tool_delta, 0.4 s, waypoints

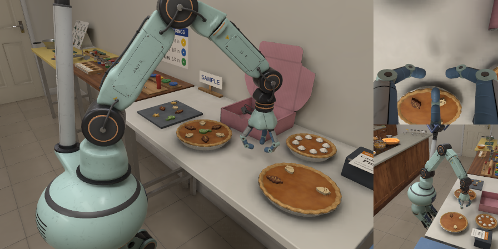R 255 501 809, 2 100 -1, 100 -2 5, 43, tips 0 -30 133, 26 14 132, -26 15 133. Base. Camera 564, 0 45 89, 100 1 0

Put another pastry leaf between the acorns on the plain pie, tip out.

R626422498501501495501t500500500i500500500m500500500 B500500500
